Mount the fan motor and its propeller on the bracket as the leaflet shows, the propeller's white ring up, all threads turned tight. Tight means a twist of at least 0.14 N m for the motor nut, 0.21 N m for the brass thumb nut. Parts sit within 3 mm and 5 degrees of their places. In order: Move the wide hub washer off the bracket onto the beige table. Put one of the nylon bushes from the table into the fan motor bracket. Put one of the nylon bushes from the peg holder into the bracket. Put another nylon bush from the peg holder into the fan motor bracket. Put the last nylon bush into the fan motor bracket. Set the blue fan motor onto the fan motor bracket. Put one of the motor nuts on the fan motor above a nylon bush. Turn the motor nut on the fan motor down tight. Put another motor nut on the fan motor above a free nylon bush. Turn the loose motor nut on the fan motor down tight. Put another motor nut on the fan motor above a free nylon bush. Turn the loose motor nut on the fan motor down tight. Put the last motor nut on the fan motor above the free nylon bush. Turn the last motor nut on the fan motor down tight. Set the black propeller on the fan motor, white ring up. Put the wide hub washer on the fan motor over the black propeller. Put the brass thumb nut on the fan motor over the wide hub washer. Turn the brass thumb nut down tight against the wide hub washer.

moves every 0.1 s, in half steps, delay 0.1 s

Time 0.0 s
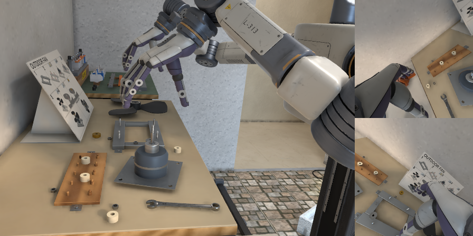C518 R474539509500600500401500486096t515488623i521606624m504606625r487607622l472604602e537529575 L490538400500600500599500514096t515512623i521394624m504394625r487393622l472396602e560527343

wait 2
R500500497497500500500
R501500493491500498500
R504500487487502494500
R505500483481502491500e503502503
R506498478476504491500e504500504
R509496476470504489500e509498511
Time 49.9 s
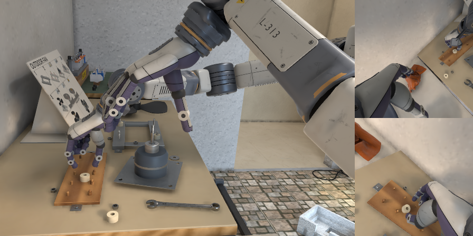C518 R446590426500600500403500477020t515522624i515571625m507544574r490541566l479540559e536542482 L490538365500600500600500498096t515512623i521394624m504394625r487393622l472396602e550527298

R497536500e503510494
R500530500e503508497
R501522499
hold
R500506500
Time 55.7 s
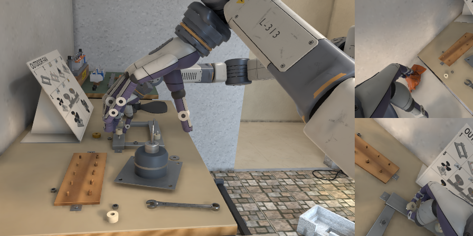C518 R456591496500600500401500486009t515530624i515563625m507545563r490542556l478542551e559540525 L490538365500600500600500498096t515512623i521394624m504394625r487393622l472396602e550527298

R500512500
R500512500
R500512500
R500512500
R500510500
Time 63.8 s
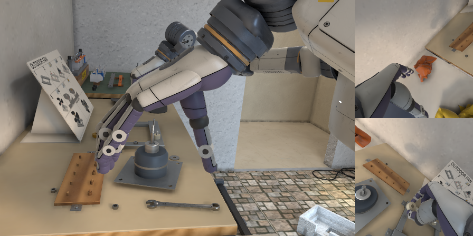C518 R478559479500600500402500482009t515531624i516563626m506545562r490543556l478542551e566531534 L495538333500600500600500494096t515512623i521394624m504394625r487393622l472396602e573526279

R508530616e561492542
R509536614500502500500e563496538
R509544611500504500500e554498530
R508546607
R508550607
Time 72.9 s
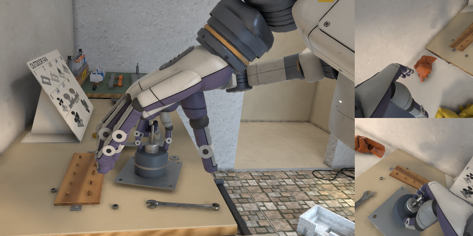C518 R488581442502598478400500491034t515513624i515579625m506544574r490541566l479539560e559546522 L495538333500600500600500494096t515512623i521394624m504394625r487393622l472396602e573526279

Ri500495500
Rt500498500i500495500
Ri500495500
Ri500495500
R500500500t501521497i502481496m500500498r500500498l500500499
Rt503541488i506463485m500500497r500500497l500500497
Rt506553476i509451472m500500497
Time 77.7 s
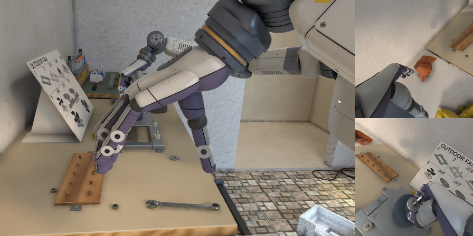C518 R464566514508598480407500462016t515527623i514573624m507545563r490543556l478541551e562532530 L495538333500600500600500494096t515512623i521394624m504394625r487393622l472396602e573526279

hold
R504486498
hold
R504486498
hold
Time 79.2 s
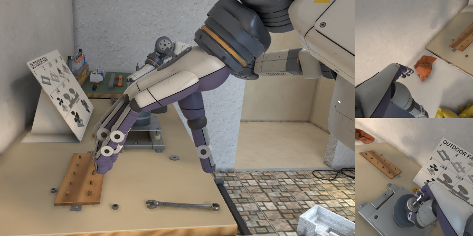C518 R471570514508597478407500464016t514528623i514573624m507545563r490543556l478541551e570535536 L494539333500600500600500494096t515512623i521394624m504394625r487393622l472396602e573526279

hold
hold
hold
R501490499
R501492499
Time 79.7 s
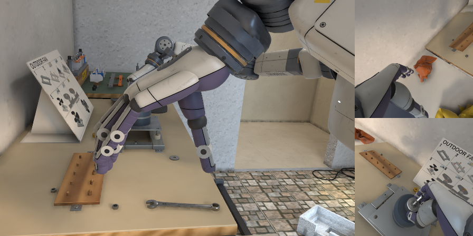C518 R471570515508597478407500464016t514528623i514573624m507545563r490543556l478541551e570535536 L494539333500600500600500494096t515512623i521394624m504394625r487393622l472396602e573526279

R501496499
R503498500
R503500500
R503500500
R501500499
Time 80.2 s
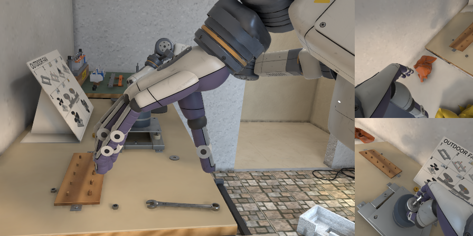C518 R471572515508597478407500464016t514528623i514573624m507545563r490543556l478541551e570536535 L495538333500600500600500494096t515512623i521394624m504394625r487393622l472396602e573526279

R501500499
R501500499
R503500500
R501498499
R501496499
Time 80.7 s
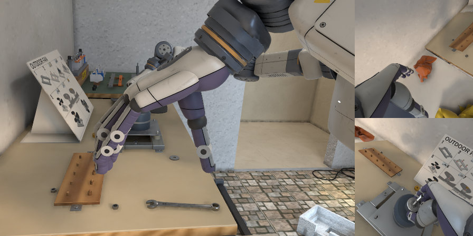C518 R471575515508597478407500464016t514528623i514573624m507545563r490543556l478541551e570536535 L494539333500600500600500494096t515512623i521394624m504394625r487393622l472396602e573526279

hold
hold
hold
R504498498t503523492i505469490
Rt500499500i500499500
Rt500498500i500502500
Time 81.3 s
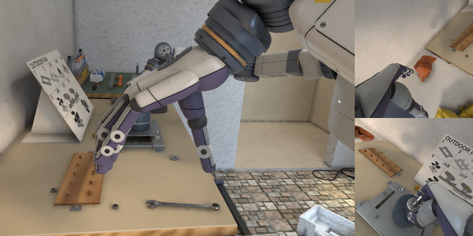C518 R471575514508597478407499464017t514527623i514572625m507545563r490543556l478541551e570537535 L495538333500600500600500494096t515512623i521394624m504394625r487393622l472396602e573526279

R503498500t500497500i500505500
Rt500486500i500511500m500499503r500499502l500499501
Rt501484500i501513500m500499506r500497503l500498505
Rt501489501i501507501r500498506l500499504
Rt501497500i501498500m500500506r500499504l500499503
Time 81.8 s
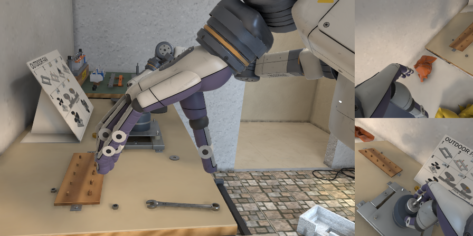C518 R471575514508597478407499464039t515511624i515587625m507543568r490540559l478540554e570537535 L495538333500600500600500494096t515512623i521394624m504394625r487393622l472396602e573526279

R500496500m500500506l501499504
R500484500t500501500i500496500r500501504l501499504
R500466500l501500504
R500450500
R500434500r500500502e492470503
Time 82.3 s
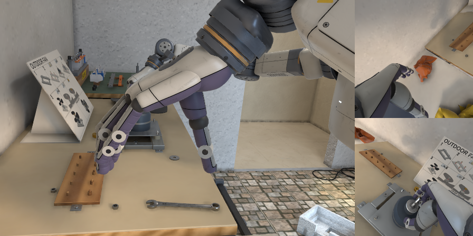C518 R471569514508597478407499464036t515512624i515581625m507543574r490541565l479539559e570535535 L495538333500600500600500494096t515512623i521394624m504394625r487393622l472396602e573526279

R501422499r500499501e492464503
R502424483
R501442452
R499476426
R499506415
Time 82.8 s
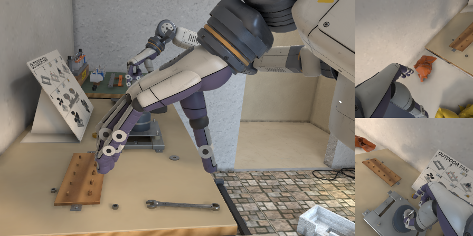C518 R471554506507597479407499464036t515512624i515581625m507543574r490540566l479539560e568529535 L495538333500600500600500494096t515512623i521394624m504394625r487393622l472396602e573526279

R499530426
R501540439
R500538459
R500532470
R499522483
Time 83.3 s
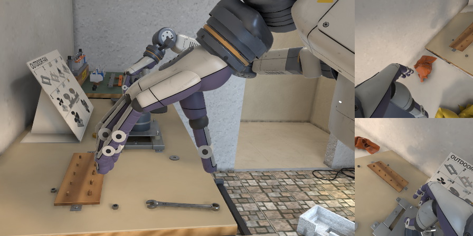C518 R471562493508597479407499464036t515512624i515581625m507543574r490540566l479539560e567533534 L495538333500600500600500494096t515512623i521394624m504394625r487393622l472396602e573526279

hold
hold
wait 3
R499500501
R497502503
hold
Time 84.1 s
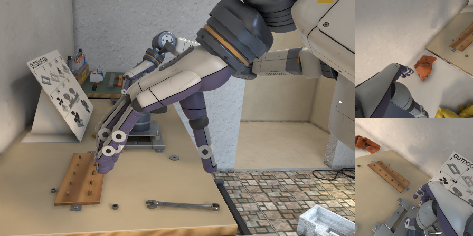C518 R471564492508597479407499464036t515512624i515581625m507543574r490540566l479539560e567534533 L495538333500600500600500494096t515512623i521394624m504394625r487393622l472396602e573526279

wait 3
Rt500498501i500504501
Rt500491502i500512501
Rt500482500i500519499
Rt500480498i500519497
Rt500485497
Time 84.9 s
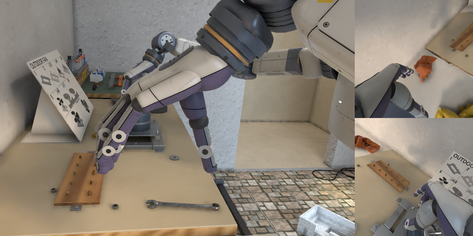C518 R471564492508597478407499464055t515500625i515596626m507543574r490540566l479539560e566534533 L495538333500600500600500494096t515512623i521394624m504394625r487393622l472396602e573526279

hold
hold
hold
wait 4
R499506480501498501500t500515502i500485502
R501514457501494501500t500518498i500482497
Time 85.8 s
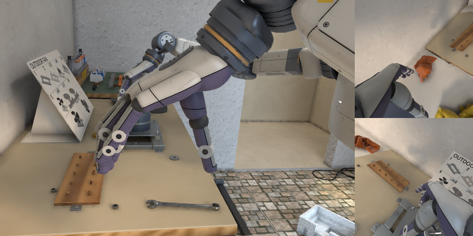C518 R471564492508597478407499464071t515488623i515605623m507543574r490540566l479539560e566534533 L495538333500600500600500494096t515512623i521394624m504394625r487393622l472396602e573526279

R500522432504490501500t500517495i500484495
R499528418506490503500t500512488i501486483e478508480
R500534400507486504500t501511485i501489486
R501536392506484505500t502512488i502490490
R500538384506484505500t502513493i502490497
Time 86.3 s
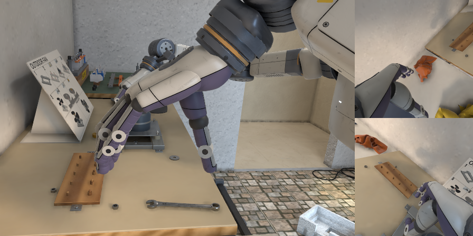C518 R471571473507598484411499455032t516514611i516577609m507543574r490540566l479539560e560538527 L495538333500600500600500494096t515512623i521394624m504394625r487393622l472396602e573526279

R500538387507486504500t501510497i501489499
R502538385507484504500t501509500i501495500
R500538384507484504500t500503500e458514442
R500540384506484505500t500502498i501494497m500500499r500500499l500500499
R500538387506484505500t499497500i500498500m500500501r500500501l500499500
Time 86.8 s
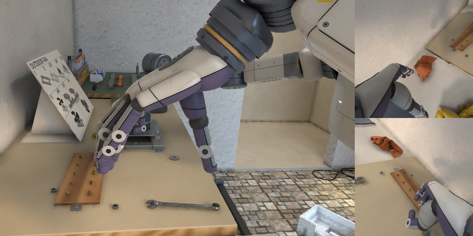C518 R470580445506599490418499443014t517527607i518568608m507543574r490540566l479539560e550542513 L495538333500600500600500494096t515512623i521394624m504394625r487393622l472396602e573526279

R502538385506484505500t500501500l500499500
R500538387506484505500t501507498i501494498m499500500r500500499l500500499
R502538385507484504500t502519492i503483491m500500497r500500497l501501498
R501536392507484504500t500504499i500496499m500500499r500500499l500501500
R501532404506486505500t500495503i499507504m500500501r500500501e475504426
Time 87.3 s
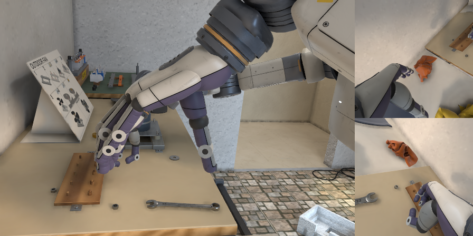C518 R470590417503600497426500432000t518537602i519555602m506543572r490540564l479539558e541547494 L495538333500600500600500494096t515512623i521394624m504394625r487393622l472396602e573526279

R501528419504490504500t499490505i498512506r500500502
R500518441503492503500
R501512457501494501500
R499508477
R500504492
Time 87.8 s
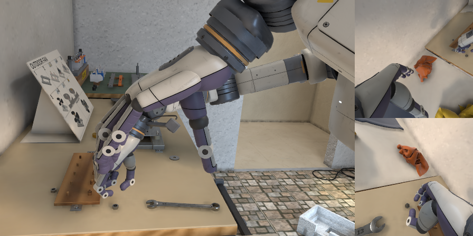C518 R470595401501600500432501427011t517529606i518565608m506543574r490540566l478540559e538547483 L495538333500600500600500494096t515512623i521394624m504394625r487393622l472396602e573526279

hold
hold
R499512501
R499526501500498503500
R499538501
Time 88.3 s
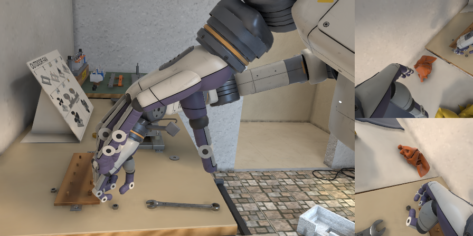C518 R470598400500600500432500426011t517529607i518566608m506543574r490540566l478540559e538549481 L495538333500600500600500494096t515512623i521394624m504394625r487393622l472396602e573526279

R499538501
R500530500
R500520500
R501512499
hold
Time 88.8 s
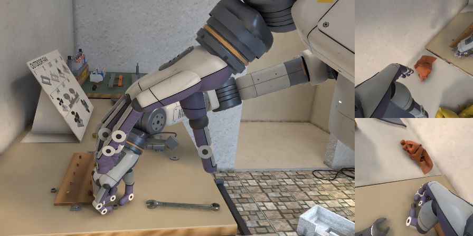C518 R470604400499600500433500426011t517529607i518565608m506543574r490540566l478540559e539551481 L495538333500600500600500494096t515512623i521394624m504394625r487393622l472396602e573526279

hold
Rt500505500i500495500
hold
hold
Ri500496500
Ri500496500
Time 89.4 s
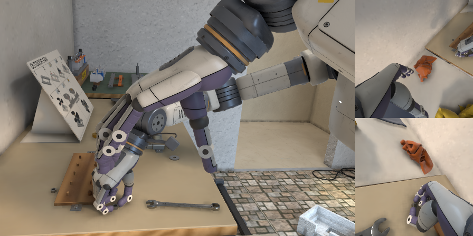C518 R470604400499600500433499426005t517533606i518561607m506543574r490540566l478540559e539552481 L495538333500600500600500494096t515512623i521394624m504394625r487393622l472396602e573526279

Rt500501500i500496501
Rt500498500i500500501
Rt501502498i501497498m500500499r500500499l501500499
Rt501506496i501494496m500500497r500500497l501500497
Rt501509496i501493496
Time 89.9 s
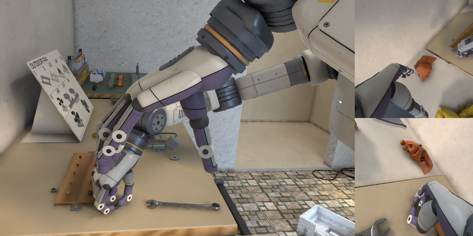C518 R470604400499600500433499426003t517533606i519558607m506543573r490540565l479540559e539552481 L495538333500600500600500494096t515512623i521394624m504394625r487393622l472396602e573526279

Rm500500497r500500497
Rt501509497i502492497m500500497r500500497l500500498
Rm500500497l501500498
Rt501509496m500500497r500500497l501501498
Ri501491496m500500497r500500497l500501498
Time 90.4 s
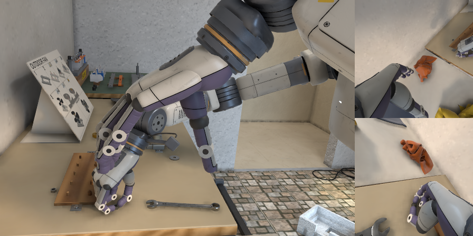C518 R470604400499600500433500426001t518534606i519558607m506543569r490540561l479540555e539552481 L495538333500600500600500494096t515512623i521394624m504394625r487393622l472396602e573526279

hold
R501496501m500500497r500501497l500500498
R500482503
R503468511m500501498l500501498
R511456526
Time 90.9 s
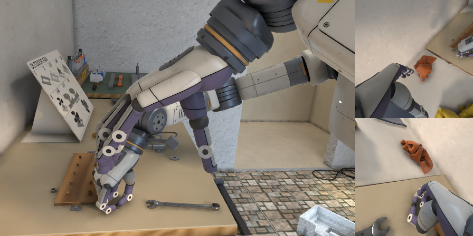C518 R470603401500600500433500426001t518534606i519558608m506543565r490541557l479540552e539551481 L495538333500600500600500494096t515512623i521394624m504394625r487393622l472396602e573526279

R521452551500504500500m500501498r499501499
R527452571500512500500e516480580
R535452586500520500500
R538452592499524499500i501491495r500502499
R541452594499528499500
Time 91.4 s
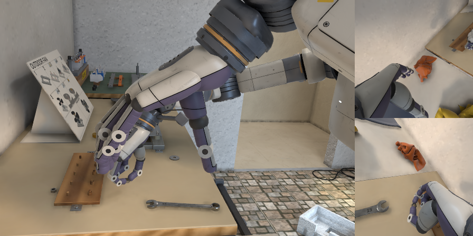C518 R476590416499600500426499433002t518534606i519558608m506545562r490542556l478542551e544547501 L495538333500600500600500494096t515512623i521394624m504394625r487393622l472396602e573526279

R544454591501530499500
R552456591501530499500
R561462585501528499500
R572470582500530497500e554480577
R584480571500530497500
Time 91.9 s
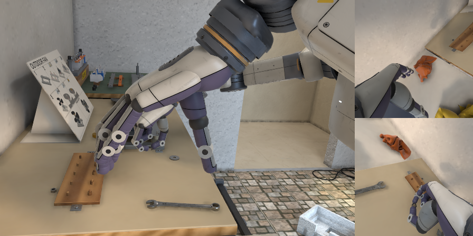C518 R487580436499600500413499451002t518534606i519558608m506545562r490543556l478542551e554544518 L495538333500600500600500494096t515512623i521394624m504394625r487393622l472396602e573526279

R588490570501530499500
R587496571501528499500
R565500583500528497500
R536502597500530497500
R505502607501530499500
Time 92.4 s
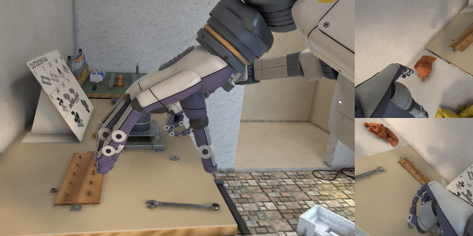C518 R507577454499600500403499474002t518534606i519558608m506545562r490543556l478542551e570540534 L495538333500600500600500494096t515512623i521394624m504394625r487393622l472396602e573526279

R481502610501530499500
R464502608500528500500e547470529
R458500608500530500500
R457500607500526500500
R459500604500520500500
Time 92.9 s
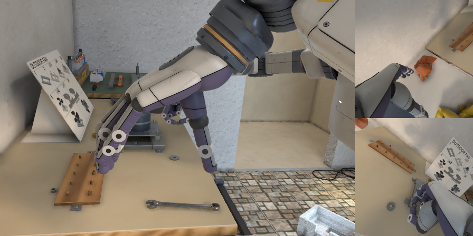C518 R503578484500600500400500502002t518534606i519558608m506545562r490543556l478542551e586533544 L495538333500600500600500494096t515512623i521394624m504394625r487393622l472396602e573526279

R458500605501512499500
R458500608
R457500607
R460500607
R461502602
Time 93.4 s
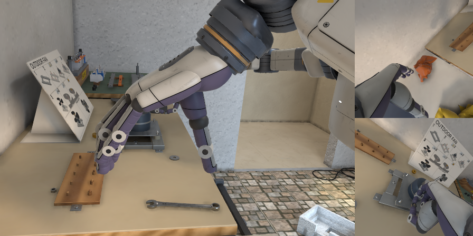C518 R494578508501600500400501509002t518534606i519558608m506545562r490543556l478542551e590530546 L495538333500600500600500494096t515512623i521394624m504394625r487393622l472396602e573526279

R461508599
R464518589
R472530569
R482536546
R491538524
